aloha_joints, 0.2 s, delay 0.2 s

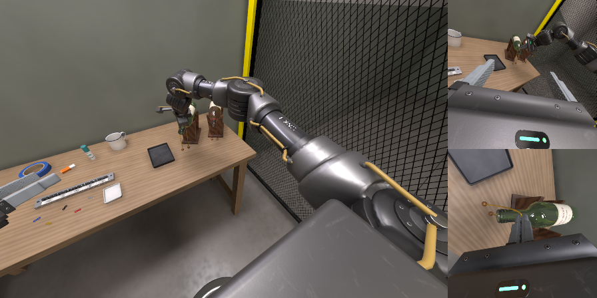R joints 95 12 -95 49 -65 -18 -138, 798 -193 208, 57 -8 -82, 81 -11 57, 1. L joints 32 43 5 134 -66 -7 -73, 514 214 347, 62 -77 -15, -70 -63 33, 110. Torso joints 777. Camera 122 -43 629, 63 -38 -68, -51 -86 0
[0.560, 0.750, 0.085, 2.331, -1.160, -0.121, -1.266, 1.00, 1.663, 0.202, -1.657, 0.854, -1.139, -0.311, -2.406, 0.01, 0.777]

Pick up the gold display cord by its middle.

[0.560, 0.751, 0.085, 2.331, -1.159, -0.121, -1.267, 1.00, 1.661, 0.196, -1.662, 0.843, -1.133, -0.318, -2.403, 0.00, 0.777]
